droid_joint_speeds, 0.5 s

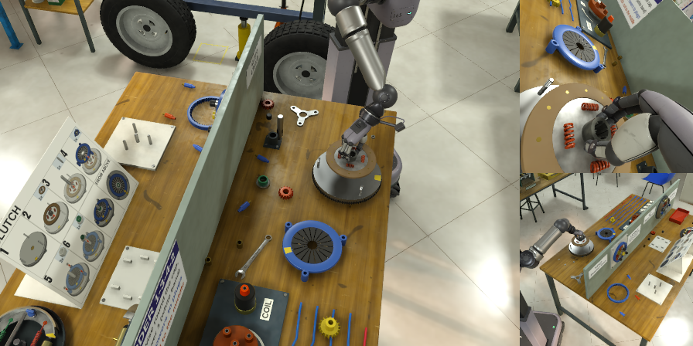R joints 123 36 21 86 82 61 -59, 560 -359 126, 4 -4 -100, 28 -96 5, 25, tips 13 20 104, 20 58 105, 5 57 105, -9 36 47. Torso joints 794. Base. Camera 1416 -905 1244, -60 18 -78, 29 96 0

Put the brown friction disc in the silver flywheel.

[-0.01, 0.00, 0.00, -0.01, 0.00, 0.00, 0.00, 0.87, 0.000, 0.000, 0.000, 0.000, 0.000, 0.000, 0.000, 0.000, 0.000, 0.000, 0.000, 0.000, 0.000, 0.000, 0.000, 0.000]
